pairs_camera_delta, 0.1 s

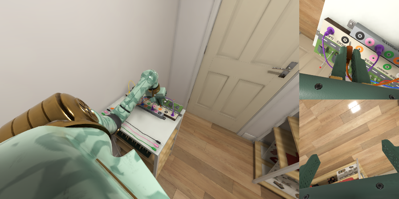R 449 301 -35, 0 74 67, -64 -51 57, 110. L 66 25 690, 32 65 69, -90 -3 43, 11. Base. Head 50 42. Camera 621, 0 -74 -67

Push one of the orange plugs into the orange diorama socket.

R: position x=+0 y=+0 z=+0 | L: position x=+3 y=-9 z=+31 rotation rx=+12.0 ry=+6.0 rz=+6.8 grip=-10 | base forward=+0 left=+0 turn_left=+0.0
